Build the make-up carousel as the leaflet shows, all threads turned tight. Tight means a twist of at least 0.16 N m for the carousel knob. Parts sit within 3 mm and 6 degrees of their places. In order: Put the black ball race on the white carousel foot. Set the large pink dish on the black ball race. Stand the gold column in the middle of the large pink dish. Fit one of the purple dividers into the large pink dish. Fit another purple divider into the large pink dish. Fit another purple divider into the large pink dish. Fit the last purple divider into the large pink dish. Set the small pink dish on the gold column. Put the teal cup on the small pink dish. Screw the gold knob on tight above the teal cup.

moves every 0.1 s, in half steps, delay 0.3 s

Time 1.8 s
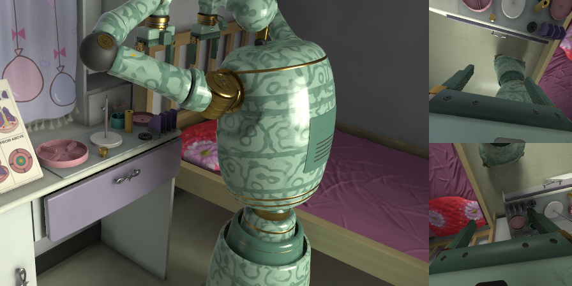C525 R500613656499600500441500419110e552567706 L465605587500600501558499581110e439577525

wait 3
Re500496500 Le502496498
hold
Re502492500 Le501492496
R502502500e502490500 L502502500e503492493
Re504486499 Le505488493
R502502498e504488499 Le502490491
Re504486499 Le504486491
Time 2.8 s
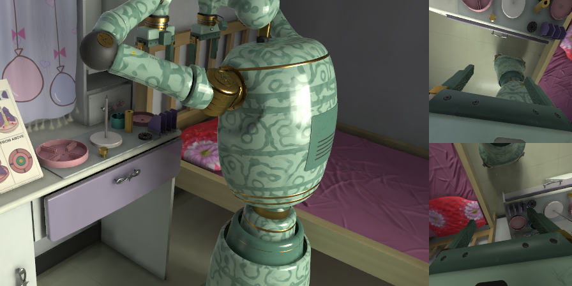C525 R500613656499600500441500419110e552566706 L465606588500600501558499581110e440576525

Re504484497 Le504484491
Re505482497 Le504482491
R502500500e504484499 Le505484493
R502500500e504482497 Le506482491
Re504482497 Le506480491
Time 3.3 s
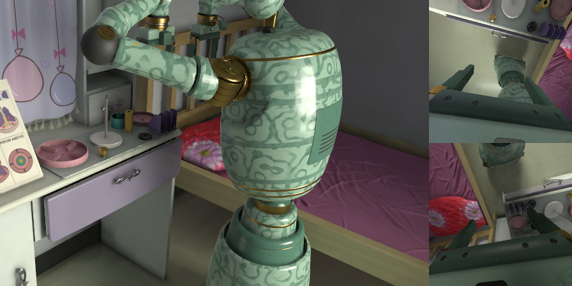C525 R500613656499600500441500419110e553562705 L465606587500600500558500581110e441572523

Re504482497 Le506480491
Re504480497 Le506480491
Re503480495 Le508480490
Re503478495 Le508476490
R502498498e503476495 Le509474492
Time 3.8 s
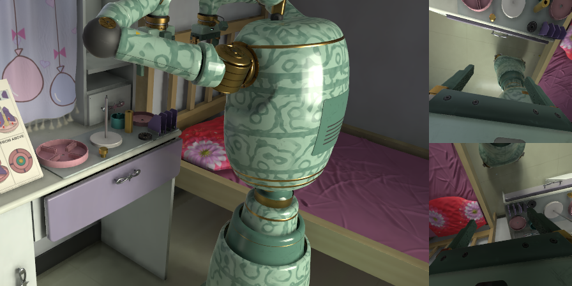C525 R500613656499600500441500419110e554557705 L465606587500600500558500582110e443566521

Re503476495 L502498500e509474492
Re503478495 Le507476493
Re503482495 Le507478494
Re503482495 Le507478494
Re503478495 Le507476494
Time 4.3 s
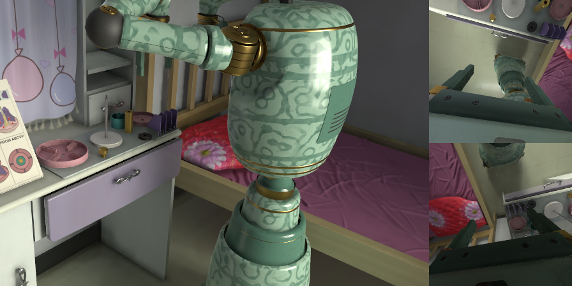C525 R500613656499600500441500419110e555550703 L465606587500600500558500582110e445560519

R502498498e503478493 L502498500502500500500e507474494
Re501480496 Le507476494
Re501482496 L500498500e505480497
Re501484496 Le506480499
R502498500e501482496 Le506478499
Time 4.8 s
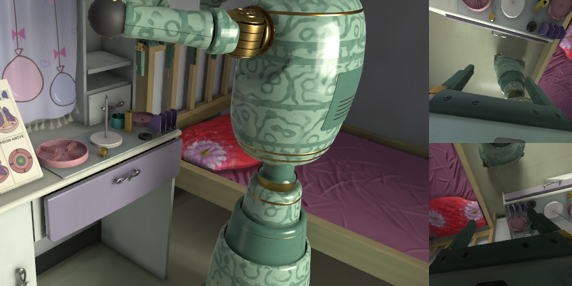C525 R500613656499600501441500419110e555545701 L465606587500600501558499581110e447553517

Re501484496 L502496500e506480499
Le504486499
Re502490498 Le502490500
R500498500e502490498 Le502492500
Re502494500
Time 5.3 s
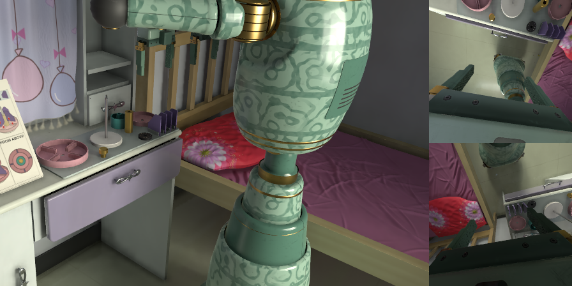C525 R500613656499600501441500419110e555541700 L465606587500600501558499581110e448548517

hold
hold
hold
hold
hold
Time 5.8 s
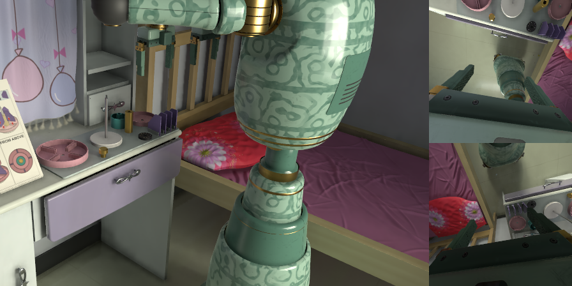C525 R500613656499600501441500419110e555540700 L465606587500600501558499581110e448547517

hold
B502503500
L500498500 B506510501
B511517501
B515524502
B519530502
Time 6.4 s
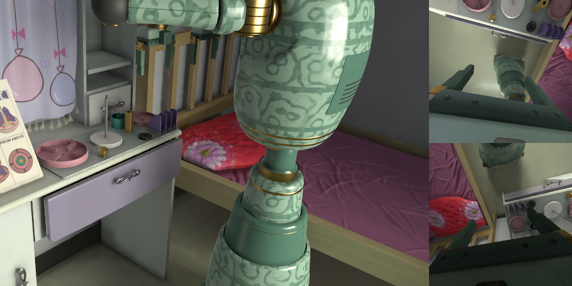C525 R499613655499600500441500419110e553540699 L464605587500600500558500582110e446547516

B522535503
B524539503
B526542503
B526543503
B526543503
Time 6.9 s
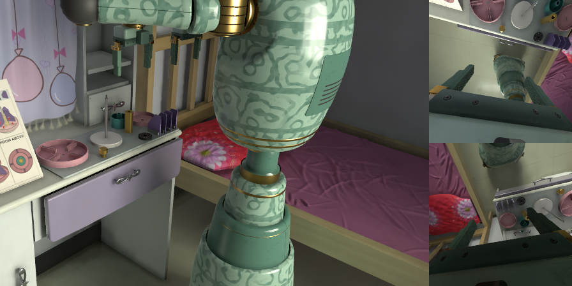C525 R479613647499600501442500419110e534540692 L445605578500600501557499582110e429547508

B525541503
B523537503
R502498500498500500500 B521533503
B517527502
R504498501 B513521501
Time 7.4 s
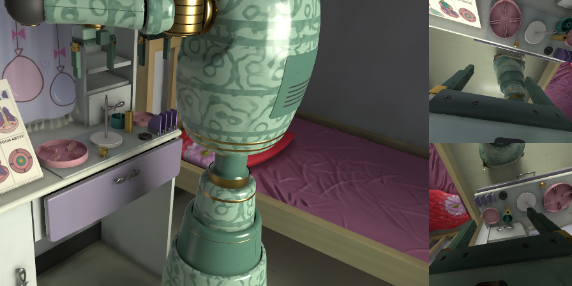C525 R454613636499600501443500418110e508540681 L421606567500600501556499583110e405547496

B509514501
hold
hold
hold
hold
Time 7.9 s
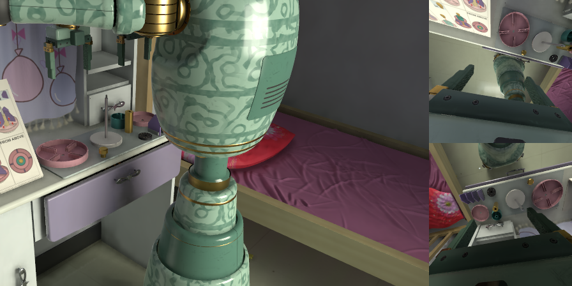C525 R443613631499600500443500418110e497540677 L410606561501600501556499583110e395547491

hold
R501500496487512498488 L500502500505492491477
R505500495475526498477 L505502503509484482460
R507500493467536496500 L507506507514478475470
R508500490460542495488 L506508509517474471472
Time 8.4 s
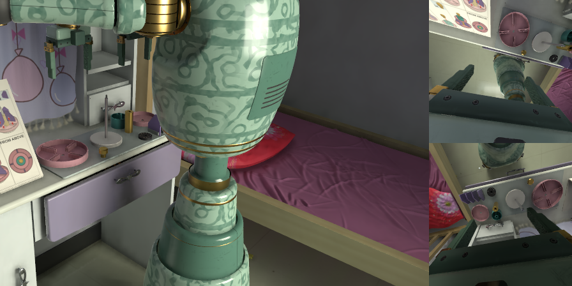C525 R443613631500600496441497420100e499541678 L410606562503600502554497584095e395548490

R506500489452550494500 L506508509520468466500
R504498489448554491489 L506506511522464462478
R505496493445556489500 L504506513523460459500
R503494495443560488500 L501506516525456459500
R501494494443562486500 L501504518527454459500
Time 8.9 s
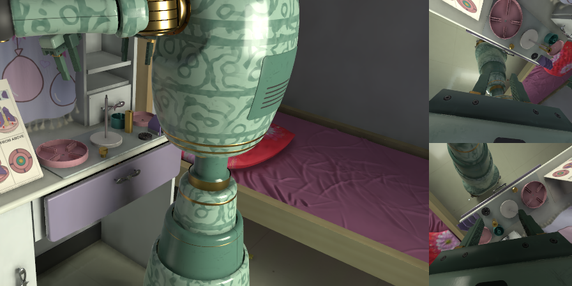C525 R445613628495591459413476456064e512554684 L412608564528594522526471592020e399555480

R501494494441564486500 L501504518525452457500
R499496496440564484500 L498506521523448457500
R496496499440562482500 L496506521523444457500
R492496501439562478500 L494506521521442456500
R492496503441564476500 L492508522519440456500
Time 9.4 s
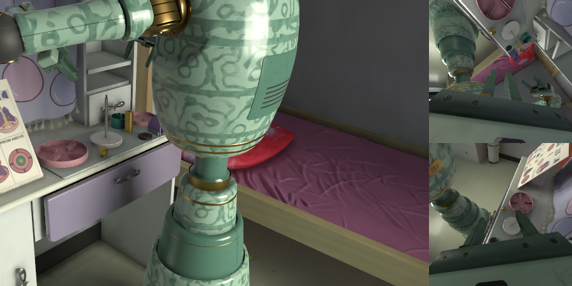C525 R445612627470560426405483524064e532569686 L412609569542570557470451582020e407561469

R491498506441564476500 L488512524514440455500
R489500508441562474500 L486514523514438453500
R488502510440560472500 L486516523512436453500
R488502510440560472500 L483516521510436454500
R490504510440560472500 L485516521510436452500
